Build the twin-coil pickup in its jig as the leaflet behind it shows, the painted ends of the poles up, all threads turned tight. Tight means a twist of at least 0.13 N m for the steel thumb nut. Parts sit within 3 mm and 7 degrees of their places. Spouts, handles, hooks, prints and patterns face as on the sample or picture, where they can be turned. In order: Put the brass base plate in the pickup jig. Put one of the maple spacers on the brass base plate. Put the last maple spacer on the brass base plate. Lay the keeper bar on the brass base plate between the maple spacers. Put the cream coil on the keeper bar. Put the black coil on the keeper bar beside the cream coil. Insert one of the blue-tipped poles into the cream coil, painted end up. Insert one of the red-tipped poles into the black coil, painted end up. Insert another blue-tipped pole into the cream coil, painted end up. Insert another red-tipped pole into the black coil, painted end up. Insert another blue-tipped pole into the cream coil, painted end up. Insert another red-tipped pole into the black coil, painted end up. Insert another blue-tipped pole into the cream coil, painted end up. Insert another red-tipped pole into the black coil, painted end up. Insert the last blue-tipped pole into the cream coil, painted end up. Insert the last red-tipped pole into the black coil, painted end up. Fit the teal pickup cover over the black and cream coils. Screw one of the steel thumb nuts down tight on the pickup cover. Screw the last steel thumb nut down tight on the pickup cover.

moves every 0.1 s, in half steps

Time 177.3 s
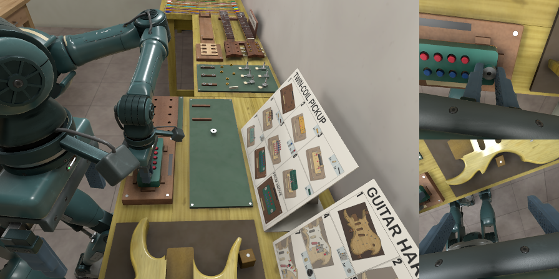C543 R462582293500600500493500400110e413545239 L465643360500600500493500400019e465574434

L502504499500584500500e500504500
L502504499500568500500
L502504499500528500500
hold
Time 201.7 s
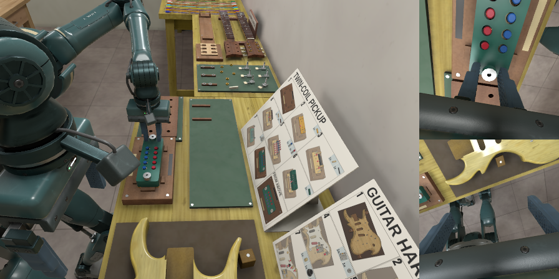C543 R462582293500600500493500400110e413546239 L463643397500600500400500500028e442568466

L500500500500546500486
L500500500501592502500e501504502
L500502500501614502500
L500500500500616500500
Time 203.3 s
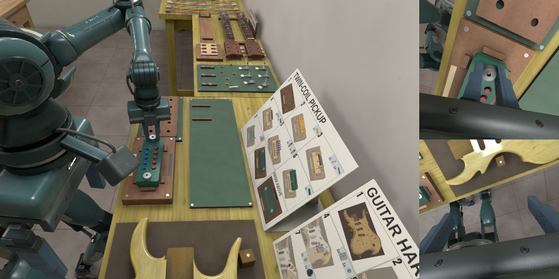C543 R462582294500600500493500400110e413546239 L463643397500600500599500512019e442573468

L501500497500616500500
L501500497500618500500e502502499
L501500497500618500500
L501500497500618500500
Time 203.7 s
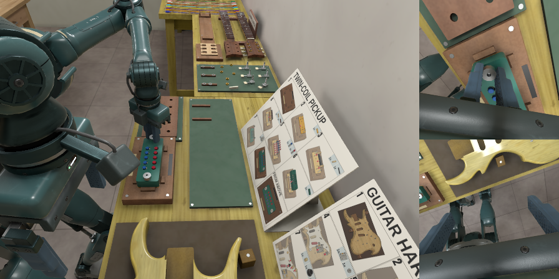C543 R462582294500600500493500400110e413545239 L463643397500600500582500443019e442574468

L499500498500618500500
L499500498501616502500e502498499
L499500498501616502500
L499500498500616500500
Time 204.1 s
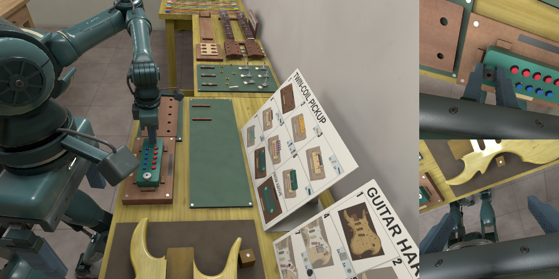C543 R462582293500600500493500400110e413546239 L463643397500600500502500400019e442575468

L499500498500616500500
L499500498500618500500e502502499
L500500500500616500500
L500500500500608500500
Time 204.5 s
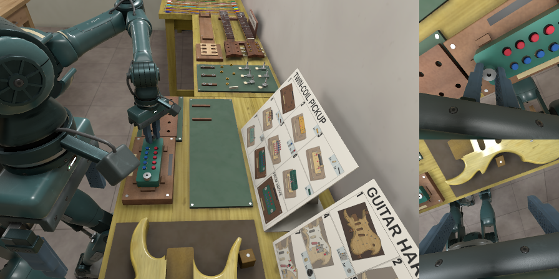C543 R462582293500600500493500400110e413545239 L463643397500600500428499431019e442576468

L500500500500572500500
hold
hold
hold
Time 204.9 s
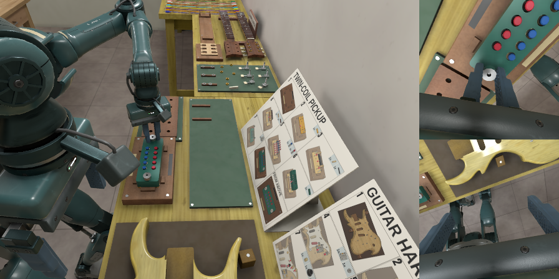C543 R462582293500600500493500400110e413545239 L463643397500600500410500457019e442577468

L500500500500454500510e499492498
L500500500500408500508
L500498500500386500500
L500500500500384500500e501496497
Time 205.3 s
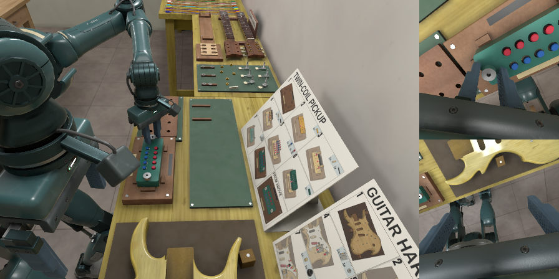C543 R462582293500600501493501400110e413546239 L463643397500600500443500418027e442576468

L500500500500384500500
L501500497500384500500
L502500499500382500500e499490498
L500500500500384500500
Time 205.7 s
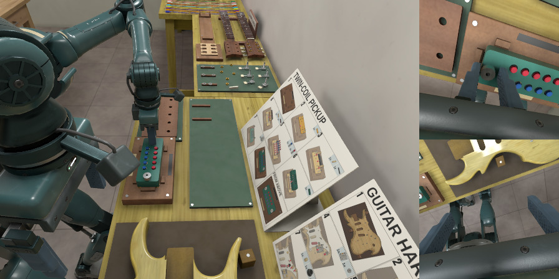C543 R462582293500600500493500400110e413546239 L463643396500600500512500401027e443575468

L500498500501382497500
L500500500500386500500
L500500500500384500500e500496500
L500500500500384500500
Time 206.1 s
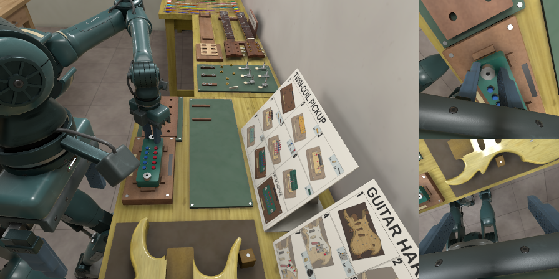C543 R462582293500600500493500400110e413546239 L463643397500600500587500451027e442574468

L500500500500382500500e499490498
L500500500500384500500
L500500500499384498500
L500500500499384498500e497492499
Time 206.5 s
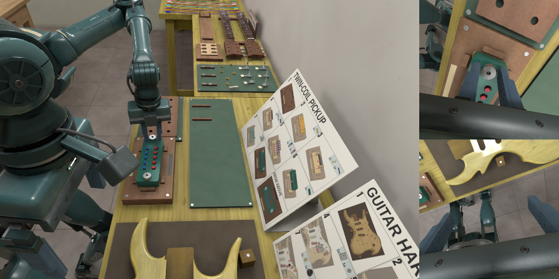C543 R462582293500600500493500400110e413545239 L463643397500600500595500532027e442573467

L500500500500382500500
L500500500500384500500
L500500500500384500500
L500500500500384500500e499490498
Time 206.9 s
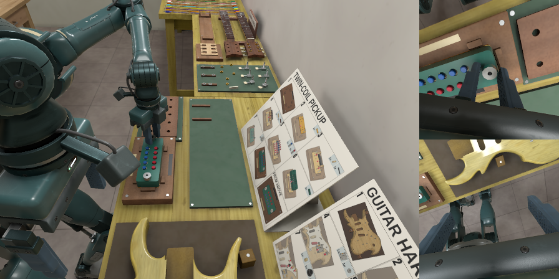C543 R462582293500600500493500400110e413546239 L463643397500600500540500592027e442572467

L500500500500384500500
L500500500500384500500
L498500501500386500500e497490499
L500500500500384500500
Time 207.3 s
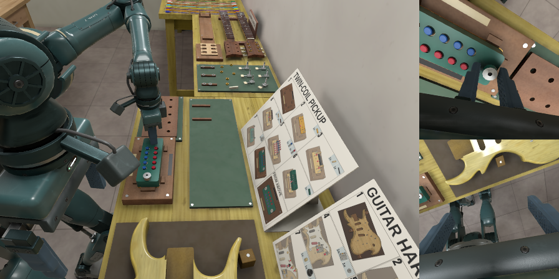C543 R462582293500600500493500400110e413546239 L463643397500600499469500595027e442570467

L500500500502382499500
L500500500500384500500
L500500500500384500500e499492498
L500500500500392500500
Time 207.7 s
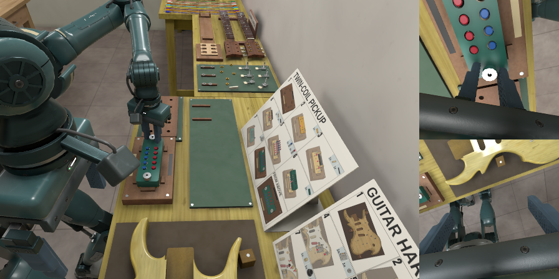C543 R462582293500600500493500400110e413546239 L463643397500600500409500541027e442569466

L500500500500430500500
L500500500500472500500
hold
hold
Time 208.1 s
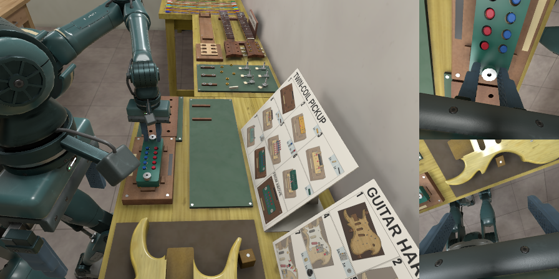C543 R462582293500600500493500400110e413546239 L463643397500600500400500500027e442568466

L500500500500546500486
L500500500500594500500e500500500
L500500500500614500500
L500500500500616500500
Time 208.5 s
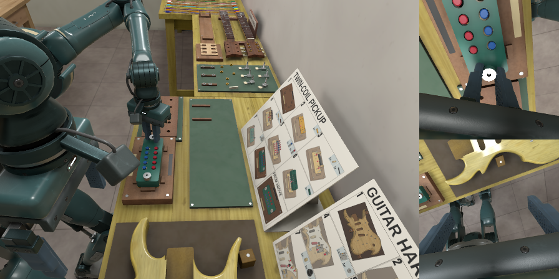C543 R462582293500600500493500400110e413546239 L463643397500600500409500541019e442568466

L502500499500616500500
L502500499500616500500e501504502
L502500499500616500500
L502500499500616500500
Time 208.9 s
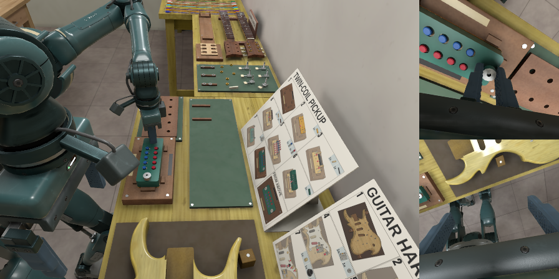C543 R462582293500600500493500400110e413545239 L463643397500600500478500598019e442570467

L502500499500618500500
L502500499500618500500e500502500
L504500498500616500500
L504500498500616500500
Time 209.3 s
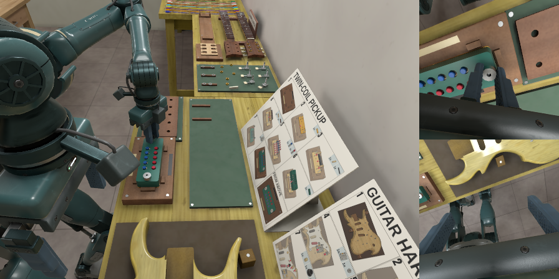C543 R462582293500600500493500400110e413546239 L463643397500600500558500581019e442572468

L503500497500616500500
L503500497500616500500e503500497
L503500497500616500500
L501500497500616500500
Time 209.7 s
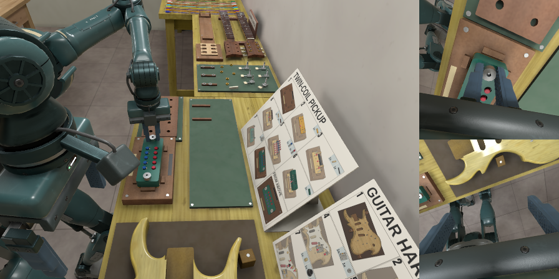C543 R462582294500600500493500400110e413546239 L463643397500600500598500522019e442573468

L501498497500616500500
L500498496500616500500e503498497
L500498496500616500500
L500498496500616500500
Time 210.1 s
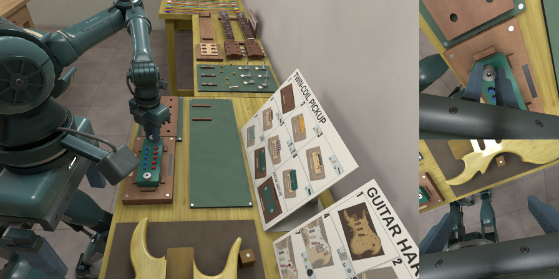C543 R462582294500600500493500400110e413546239 L463643397500600500576500435019e442574468

L501500497500616500500
L501500497500616500500e503500497
L501498497502616499500
L501498497502616499500
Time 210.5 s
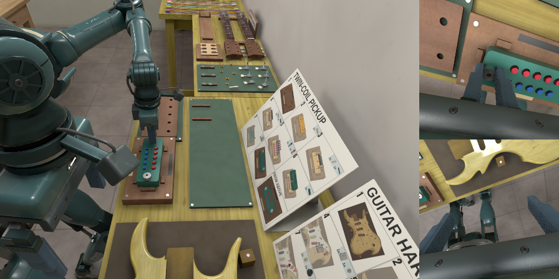C543 R462582293500600500493500400110e413545239 L463643397500600499502499400019e442575468

L499498498500616500500
L499500498500616500500e503502497
L499498498502616499500
L500498500502608499500
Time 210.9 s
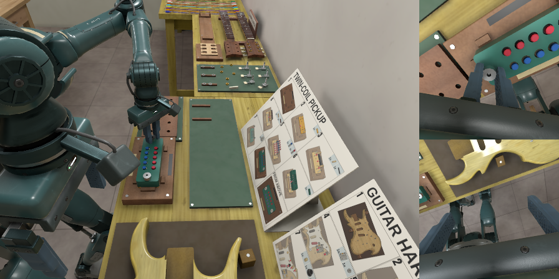C543 R462582293500600500493500400110e413545239 L463643397500600499427499431019e442576468

L500498500502570499500
L500498500502528499500
hold
hold
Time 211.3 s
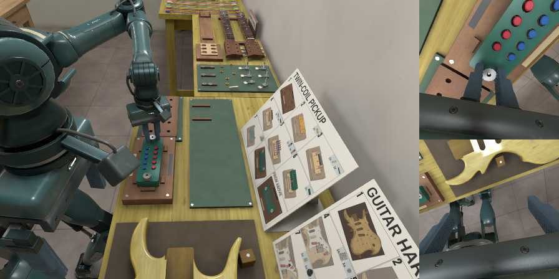C543 R462582293500600500493500400110e413545239 L463643397500600500410500457019e443577468

hold
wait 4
L500496500500454500510e499492498
L500496500500408500509
L500498500502386499500
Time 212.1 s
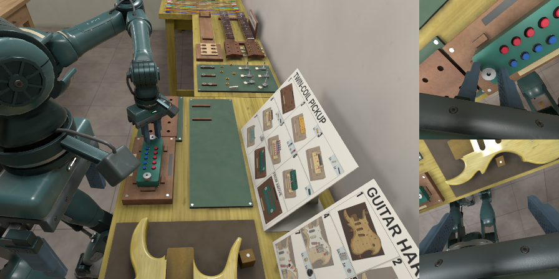C543 R462582293500600500493500400110e413545239 L463642397500600499435499424028e442576468

L500500500502384499500e501492497
L500500500500386500500
L500500500500384500500
L501500502499382498500e496492502
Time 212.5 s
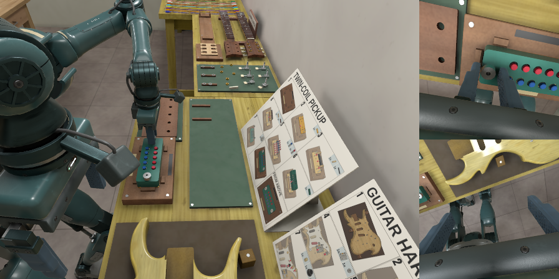C543 R462582293500600501493501400110e413546239 L463643397499600500502500400028e442575468

L501500502499384498500
L500500500500384500500
L500502500500384500500
L500500500500384500500e499490498
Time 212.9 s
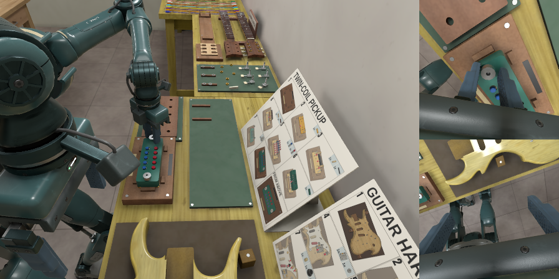C543 R462582293500600500493500400110e413545239 L463643397500600500575500434028e442574468

L500500500500384500500
L500500500500382500500
L500500500500382500500
L500500500499384498500e497492499
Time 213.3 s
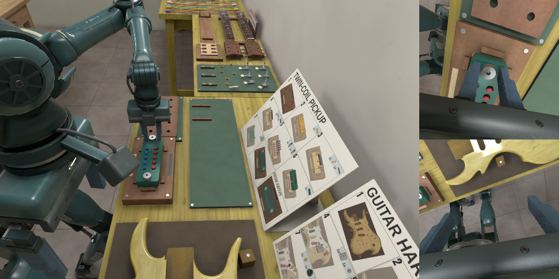C543 R462582293500600500493500400110e413546239 L463643397500600500599500512028e442573468

L500500500499386498500
L498500501500384500500
L498500501500384500500e499492498
L500500500500384500500
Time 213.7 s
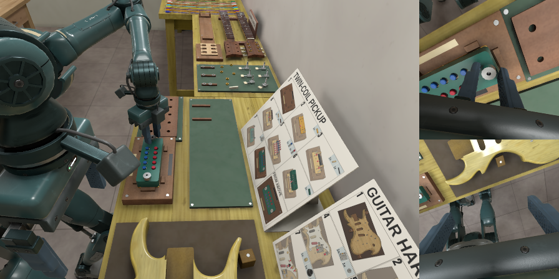C543 R462582293500600500493500400110e413546239 L463643397500600500550500587028e442572468

L500498500500384500500
L500500500500382500500e499490498
L500500500500384500500
L499500498500384500500
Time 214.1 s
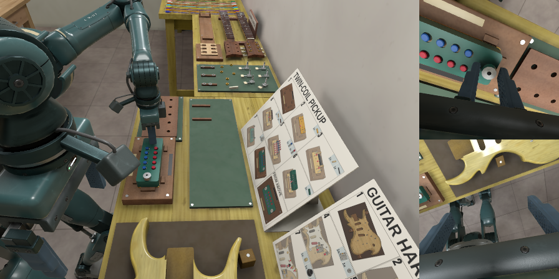C543 R462582293500600500493500400110e413546239 L463643397500600500479500598028e442570467

L500500500500386500500
L500500500500384500500e499492498
L500500500500384500500
L500500500502384499500
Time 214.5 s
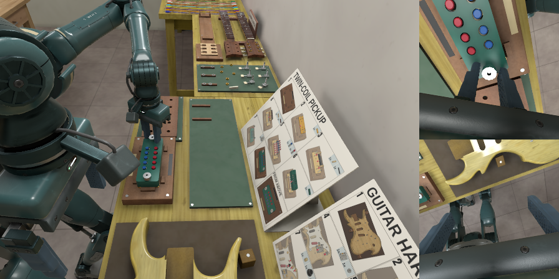C543 R462582293500600500493500400110e413546239 L463643397500600500409500542028e442569467

L500500500500392500500e500490496
L500500500500428500500
hold
L500500500
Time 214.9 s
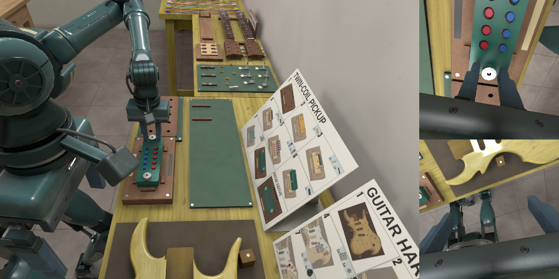C543 R462582293500600500493500400110e413545239 L463643397500600500400500501028e442567466

hold
L500500500500508500486
L500500500500546500500
L500500500500588500500
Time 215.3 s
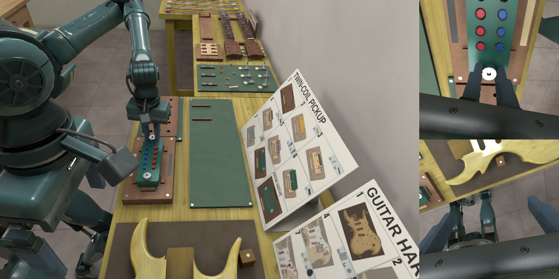C543 R462582293500600500493500400110e413545239 L463643397500600500401500514020e442568466

L500500500500610500500
L500500500500616500500e500504500
L502500499500618500493
L502500499500618500504
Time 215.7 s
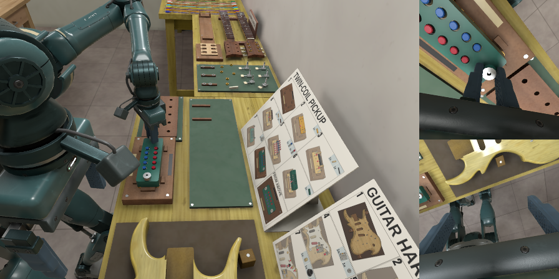C543 R462582293500600501493501400110e413546239 L463643397500600500442500581019e442569467

L502500499500614500500
L499500498500616500500e502502499
L499500498500616500500
L501500497501616502500
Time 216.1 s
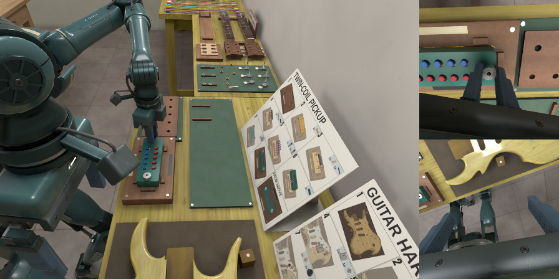C543 R462582294500600500493500400110e413545239 L463643397500600499521500598019e442571467

L501500497501616502500
L501500497500616500500e502504499
L501500497500616500500
L498500496500616500500
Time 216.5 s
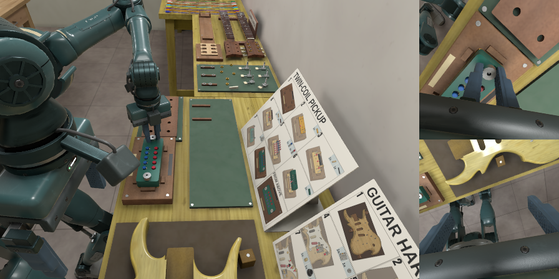C543 R462582293500600500493500400110e413545239 L463643397500600500591500541019e442572468

L498500496500616500500e502502499
L500500496500616500500
L501500497500616500500
L500500496498616501500e500502500
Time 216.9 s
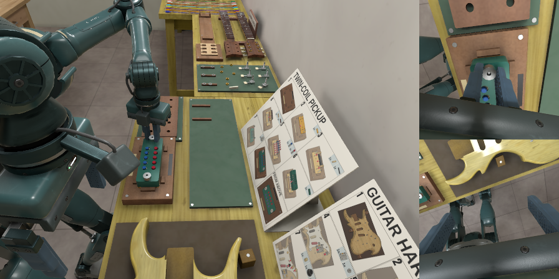C543 R462582294500600500493500400110e413545239 L463643397500600500592500461019e442573468

L498502496498618501500
L498502496498616501500
L499502498499614503500
L499502498499616503500e500500500
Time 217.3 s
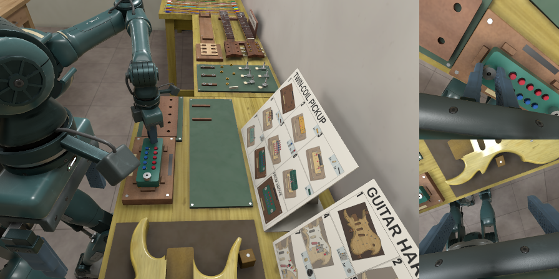C543 R462582294500600500493500400110e413546239 L463643397500600500543500410019e442575468

L499502498501616502500
L499502498501616502500
L499502498501618502500
L499502498501616502500e504506498
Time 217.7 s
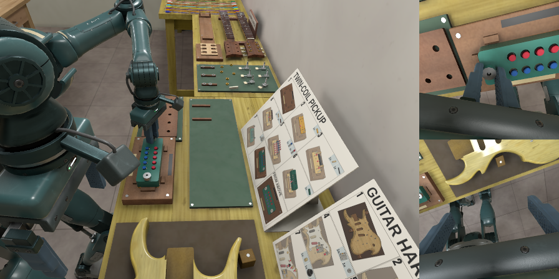C543 R462582293500600500493500400110e413546239 L463643397500600500452500412019e442576468

L499502498500614500500
L500502500500610500500e500502500
L500502500500570500500
hold
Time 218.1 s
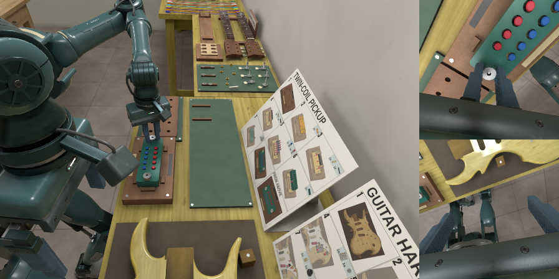C543 R462582293500600500493500400110e413546239 L463643397500600499410500456019e442576469

hold
hold
L500502500500456500510
L500502500500410500508
